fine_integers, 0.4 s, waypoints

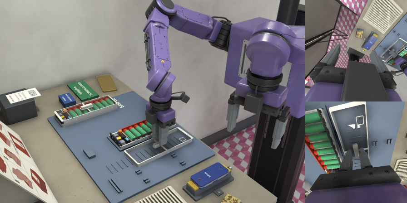R 517 -84 847, 0 0 -100, 1 100 0, 25. L 522 256 1067, 0 0 -100, 27 -96 0, 94. Base. Camera 1071 599 1505, -52 -68 -51, -79 61 0
51686,-8404,84748,173,31404,-30,2507,52217,25572,106730,31110,4304,-41,9400,0,0,0

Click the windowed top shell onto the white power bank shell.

51606,-8472,83616,169,31402,-25,2507,52223,25562,106728,31110,4304,-41,9400,-4,0,3
